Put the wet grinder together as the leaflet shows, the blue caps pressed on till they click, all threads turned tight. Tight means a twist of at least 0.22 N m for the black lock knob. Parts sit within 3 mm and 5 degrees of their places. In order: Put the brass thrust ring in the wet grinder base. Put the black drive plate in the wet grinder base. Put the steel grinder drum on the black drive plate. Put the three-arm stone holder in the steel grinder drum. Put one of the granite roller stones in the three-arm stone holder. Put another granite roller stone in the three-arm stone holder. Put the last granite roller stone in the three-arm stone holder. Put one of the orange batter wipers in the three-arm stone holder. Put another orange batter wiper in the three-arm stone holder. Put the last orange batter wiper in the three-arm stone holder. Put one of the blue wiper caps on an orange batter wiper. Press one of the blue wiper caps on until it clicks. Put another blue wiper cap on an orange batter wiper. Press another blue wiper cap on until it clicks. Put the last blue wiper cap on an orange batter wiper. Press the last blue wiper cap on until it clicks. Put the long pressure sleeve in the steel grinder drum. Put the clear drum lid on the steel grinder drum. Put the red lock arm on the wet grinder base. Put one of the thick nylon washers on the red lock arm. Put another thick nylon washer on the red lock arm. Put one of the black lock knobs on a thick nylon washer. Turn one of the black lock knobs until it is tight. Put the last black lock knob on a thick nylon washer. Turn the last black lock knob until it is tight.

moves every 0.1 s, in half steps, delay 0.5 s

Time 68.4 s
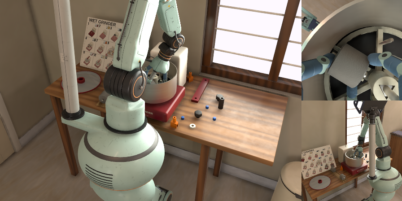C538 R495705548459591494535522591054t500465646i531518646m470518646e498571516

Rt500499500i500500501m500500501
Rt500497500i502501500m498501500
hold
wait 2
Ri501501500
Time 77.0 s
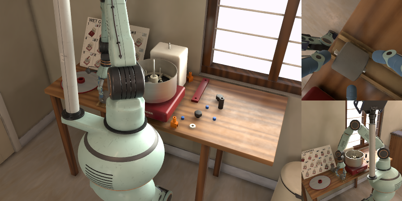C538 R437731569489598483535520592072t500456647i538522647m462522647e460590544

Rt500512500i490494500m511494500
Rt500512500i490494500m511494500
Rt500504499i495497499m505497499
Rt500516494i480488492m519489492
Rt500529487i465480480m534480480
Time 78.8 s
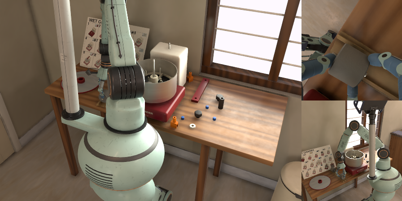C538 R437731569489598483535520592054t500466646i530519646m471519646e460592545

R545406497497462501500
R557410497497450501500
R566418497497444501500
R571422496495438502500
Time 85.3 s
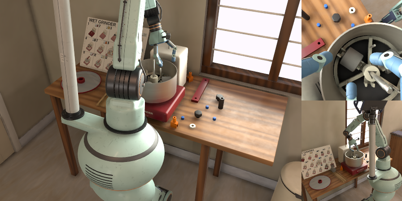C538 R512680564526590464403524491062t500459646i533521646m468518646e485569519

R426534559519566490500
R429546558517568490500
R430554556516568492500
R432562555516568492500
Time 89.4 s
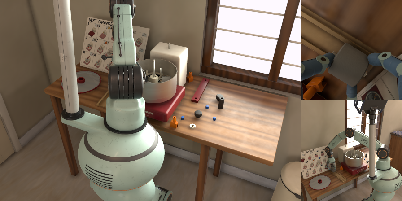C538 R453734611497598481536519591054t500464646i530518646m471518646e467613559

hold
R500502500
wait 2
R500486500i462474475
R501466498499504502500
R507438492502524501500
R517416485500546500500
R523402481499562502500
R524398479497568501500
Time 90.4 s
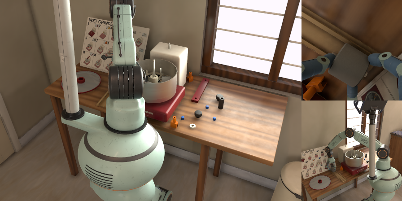C538 R453734611497598481536519591054t500465645i530519646m471518646e467613559

R524398477496570500500
R524400477493572501500
R527402476492572503500
R530404473490570504500
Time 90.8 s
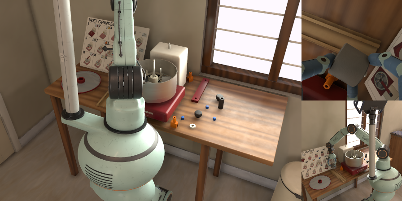C538 R455719609492598483557519580054t500465645i531519646m471518646e469603555

R534416469487570505500t500531486i462473475m537475476
R540430465487570505500
R548444457485568505500
R555458449483566506500
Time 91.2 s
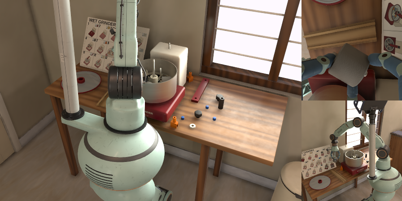C538 R460697604482598487590521538054t500465645i531519646m471518646e475587543

R563472441482568508500
R569486435480568507500
R574496431477566508500
R573504432477562508500
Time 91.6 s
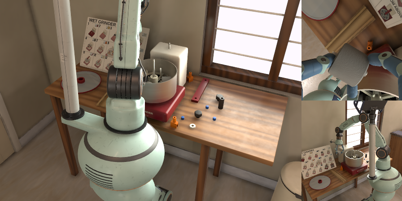C538 R468680597472596492595526484054t500465645i531518646m471518646e481575529

R560528447482548508500
R538554464487532505500
R518562483493516501500
R506554496
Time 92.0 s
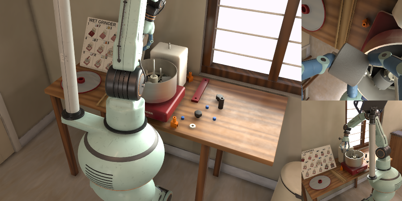C538 R483675584463593495572525435054t500465645i531518646m471518646e487569517

R500548500
R500540500
R500524500
Rt500532485m535475476
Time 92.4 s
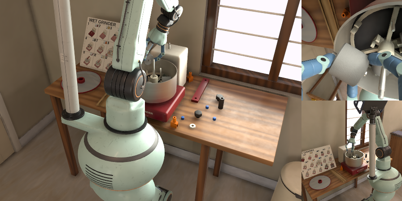C538 R494683573457590498545519413054t500465645i531518646m471518646e492568514

hold
hold
R499512502503504493500
R500526504505508487500
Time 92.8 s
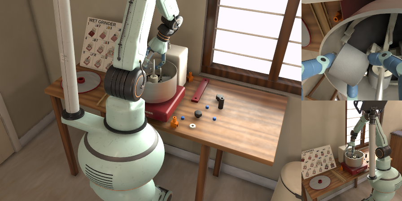C538 R494693573457590497545519413054t500465645i531518646m471518646e495572520

R499534502504506491500
R500536500
R500532500
R500522500
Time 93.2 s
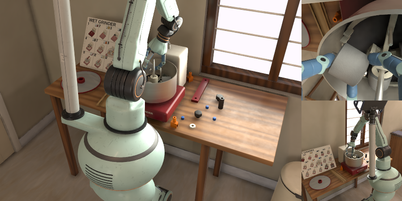C538 R494694573458591498545519413054t500464645i531518646m471517646e496572521

R500512500
hold
hold
hold
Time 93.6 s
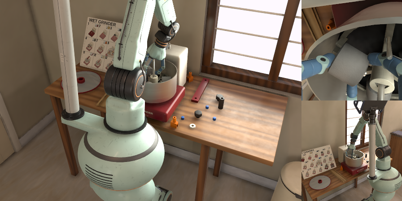C538 R494702573463593501543518412054t500464645i531518646m471517646e496574523

R499502502t500517495i479485491m519486492
Rt500501500i499500500m501500500
Rt500498500i502501500m498501500
Rt500498500
R499500502498500499500
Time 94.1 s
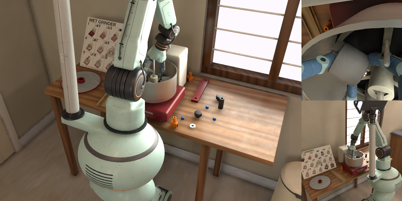C538 R494704573463593502543519412054t500464645i531518646m471517646e497575525

hold
Rt500497500
hold
Rt500496500
hold
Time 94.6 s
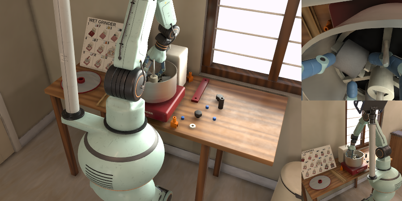C538 R494704573463593502543519412056t500464646i532519646m470518646e497575525

Rt500495500
hold
Rt500495500
hold
Rt500495500
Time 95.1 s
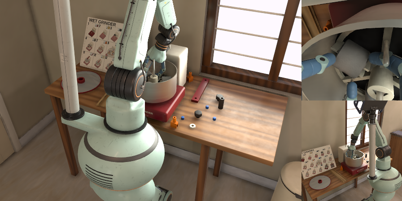C538 R494704573463593502543519412057t500464645i533519646m469518646e497575525

Rt500495501
hold
R498482504t500495501
R498448504
R496418505501498498500t500509501i491495500m509494500
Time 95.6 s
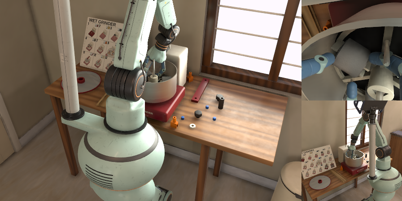C538 R494704573463593502543519412058t500462645i533519646m469518646e497575525

R492402503502496496500m509494501
R475420518505482489500t500511500i490495500m509494500
R448456544511460474500t500511500i492495500m504498500
R428488561512446464500t500505500i497498500m504498500
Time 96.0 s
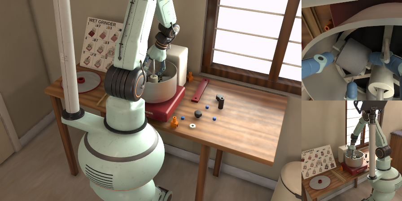C538 R494701573463593502543519412060t500460646i533519646m469518646e496574524

R424498564509442463500t500505500i497498500
R432514556507446466500t500502499i497498499m504498499
R448540544503458476500t500510496i488493495m512493494
R466570530502472484500t500503499i497498499m504497498
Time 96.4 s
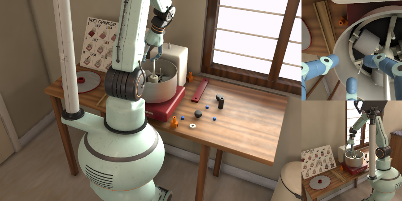C538 R490683577470595502553518417039t500470646i524514646m478513647e490567513

R486594514t500508497i491495496m510494495
R497602501t500498501i501501501m498501501
R501598498500500500500t500496502i505503503m493504503
R501586498
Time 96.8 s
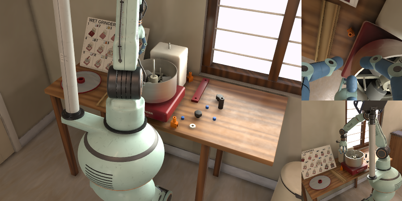C538 R475685590496600500585504447028t500477646i519511646m482511646e480569519

R501566498502500501500
R501538498t500499501
R501514498m499501501
hold
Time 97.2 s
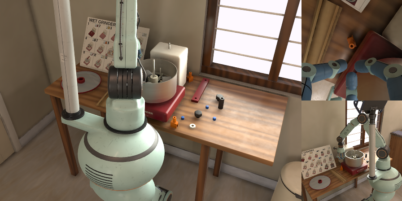C538 R472705592501600500589499455015t500482644i513507643m488506643e477577532

R500500500
hold
R500482500
R500452500
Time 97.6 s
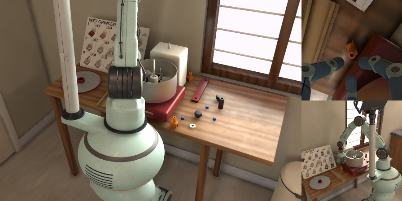C538 R472718592501600501589500455027t500478646i518511646m481511646e477584540

R500428500
R500418500
R500420500498494499500
R500432500498482499500
R502450501500466500500
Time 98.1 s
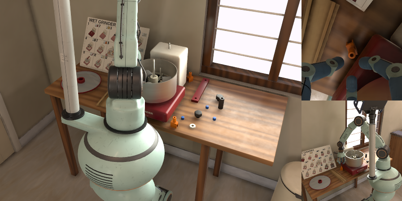C538 R472716592501600501589500455028t500478647i518511646m481511647e477584539

R502468501500446500500
R501478503498434499500
R499484502497430501500
R499488502499430502500
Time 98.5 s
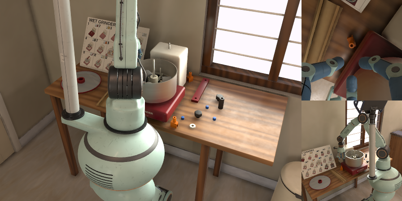C538 R472700592501600501590500457028t500478647i518511646m481511647e477575530

R500488500500430500500
R500488500500430500500
R500490500500430500500
R502490501500428500500
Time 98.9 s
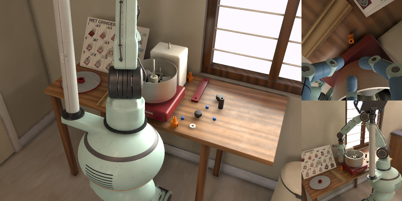C538 R472691592501600501600499493028t500478647i518511646m481511647e477572525

R500490500498430499500
R499490502498430499500
R499490502500430500500
R499492502499430502500
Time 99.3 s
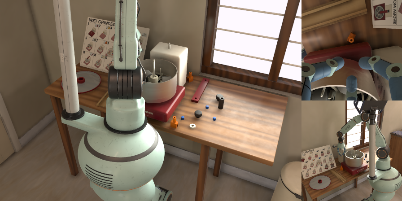C538 R472688593500600501589499545028t500478647i518511646m481511647e477571524

R500494500499430502500
R500502500500432500500
R500512500500436500500
R500532500500456500500
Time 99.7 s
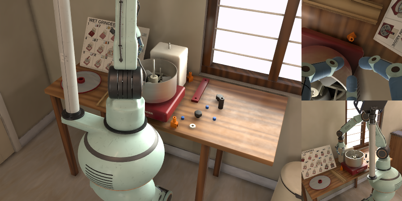C538 R472686593501600500553499585028t500478647i518511646m481511647e477571523

R500560500500480500500
R500580500
R500586500
R500588500
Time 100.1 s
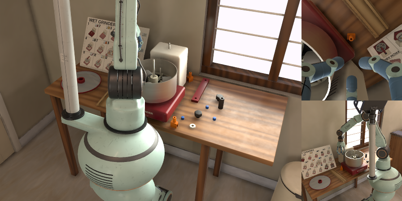C538 R472685593500600500502500600028t500478647i518511646m481511647e477570522

R500584500
R501582498
R501578498
R498566499
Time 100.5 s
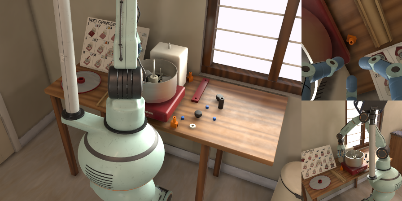C538 R472700593500600500482500598028t500478647i518511646m481511647e477577532

R498548499
R500534500
R500530500
R500522500t500511500i491495500m510494500
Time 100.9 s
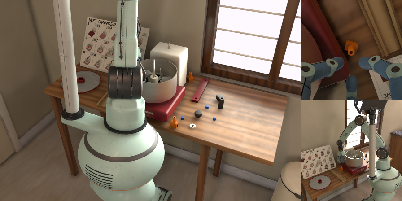C538 R472716593500600500482500598028t500478647i518511646m481511647e477584540

R500510500t500503499i496498499m504498499
Rt500504500i497498500m504498500
Rt500503500i497498500m503498500
Rt500506499i495497498m506496498
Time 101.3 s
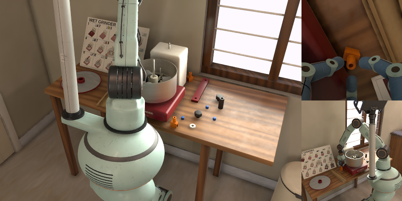C538 R472728593500600500482500598028t500478647i518511646m481511647e477591546

Rt500504500i496498500m504498500
Rt500503499i497498498m504498498
Rt500506496i492495495m509495495
Rt500510494i487492492m514492491
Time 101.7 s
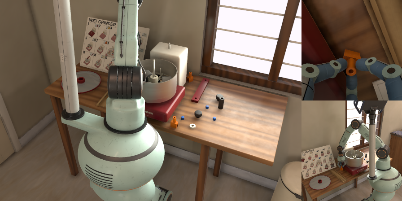C538 R472731592500600500482500598017t500483646i514508646m486508646e477593548

Rm513493492
Ri488494493m512493493
hold
hold
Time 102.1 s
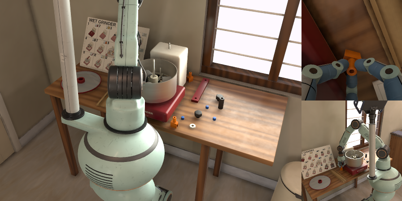C538 R472731592500600500482500598012t500486647i512507647m488507647e477593548

R500484500
R500464500
R500436500
R500416500
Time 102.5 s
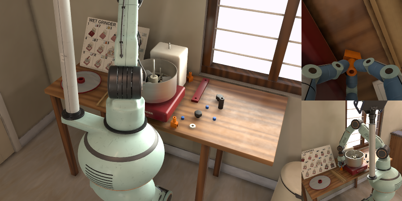C538 R472731592500600500482500598009t500487646i511506646m489506646e477593548

R500404500
R500402500
R500402500
R502402501
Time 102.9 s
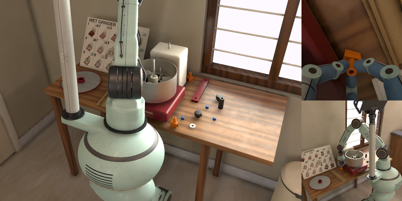C538 R472727593500600500482500598009t500487646i511506645m489506646e477590545

R504402500500504500500
R510400497500508500500
R520406493498518499500
R533412488498528499500
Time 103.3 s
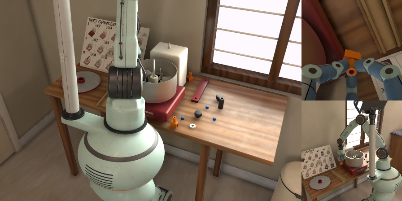C538 R472707593500600501482499598009t500487646i511506645m489506646e477579534

R555432477500544500500
R576454468500560500500
R587474462498566499500
R591490462498566499500
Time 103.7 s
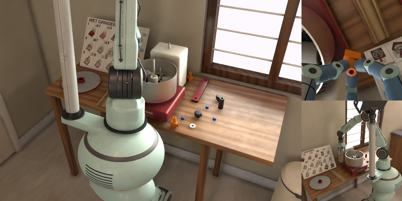C538 R473684592500600501485499599009t500487646i511506645m489506646e478570521

R591504462500564500500
R584518463500560500500
R558544474499540497500
R526564489499518497500
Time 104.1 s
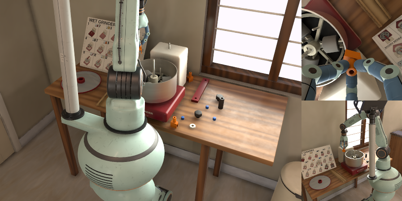C538 R485669588500600501518499598009t500487646i511506645m489506646e481565510

R508560497
R503544499500502500500
R501524498
hold
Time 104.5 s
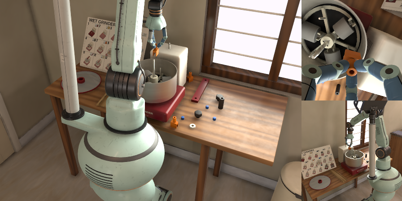C538 R505669579499600501562500578009t500487646i511506645m489506646e485563505

hold
hold
R496510498501498498500
R495522496502496496500
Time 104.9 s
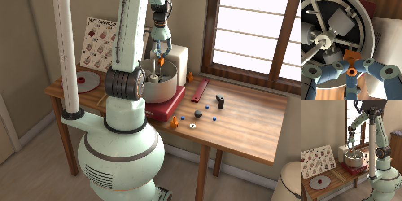C538 R508682577500600500569500572009t500487646i511506645m489506646e488566511

R497530497501498498500
R498532499
R500532500
R500530500
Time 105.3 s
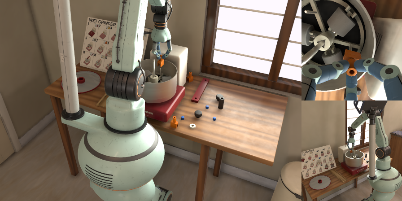C538 R508683577500600500569500573009t500487646i511506645m489506646e488566511

R500532500503500499500
R498536499505500498500
R498534499508498497500
R497530501
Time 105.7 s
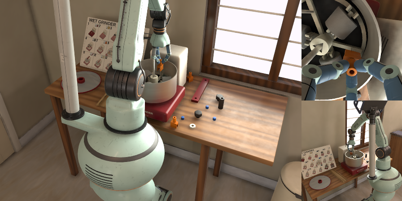C538 R508689577501600501568498573009t500487646i511506645m489506646e488567514

R495526502503496499500
R495522502500494500500
hold
R497504501
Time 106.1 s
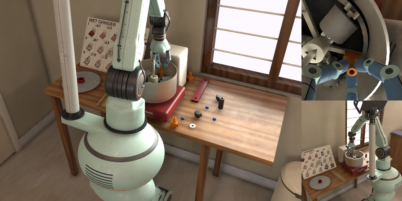C538 R508697576502600503568496573009t500487646i511506645m489506646e489569518

hold
hold
Rt500506497i491495495m510495495
Rt500502499i497498498m503498498
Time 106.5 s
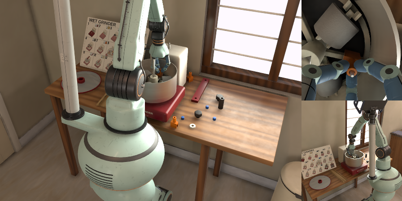C538 R507702577503600505565494576009t500488645i511506645m489506646e490571521

Rt500499500i501501500m499500500
Rt500497500i503502500m497501500
Rt500497500i503502500m498502500
hold
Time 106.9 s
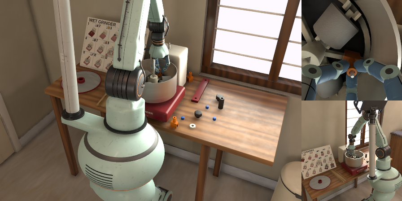C538 R507702577503600505565494576009t500488645i511506645m489506646e490571521

R501500503
Ri504502501
Ri504503501
Ri504503501
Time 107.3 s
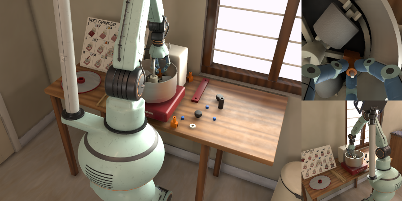C538 R507702577503600505565494576013t500485646i512507645m486507646e490571521

Ri504504501
Ri504504501
Ri504504501
hold
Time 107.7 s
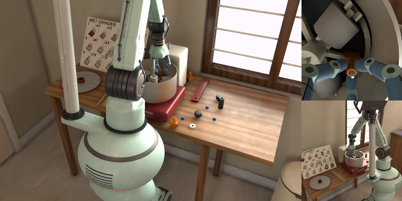C538 R507702576503600505565494576015t500484646i513506645m486508646e490571521

Ri504505502
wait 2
Ri504505501
hold
Ri503505501
